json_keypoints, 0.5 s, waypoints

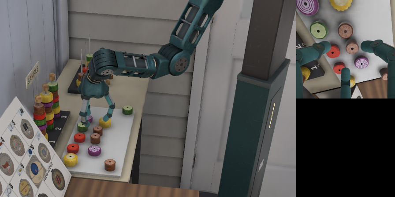R 323 353 96, 1 0 -100, -90 43 -1, 59, tips 0 -38 152, 33 19 153, -33 19 153. Base. Camera -451 1400 894, 42 -77 -48, -86 -51 6
{"arm": {"points": [322.6, 353.4, 215.9, 359.1, 336.1, 96.1, 287.4, 369.9, 95.6], "thumb": [0.0, -37.6, 152.5], "index": [33.0, 19.0, 152.6], "middle": [-33.1, 19.1, 152.8]}, "base": [0.0, 0.0, 0.000]}

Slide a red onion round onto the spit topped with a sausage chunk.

{"arm": {"points": [272.2, 417.6, 180.3, 308.2, 401.4, 60.3, 236.2, 434.5, 60.4], "thumb": [0.0, -37.4, 152.4], "index": [33.0, 19.3, 152.5], "middle": [-33.3, 19.0, 152.7]}, "base": [0.1, 0.0, 0.000]}
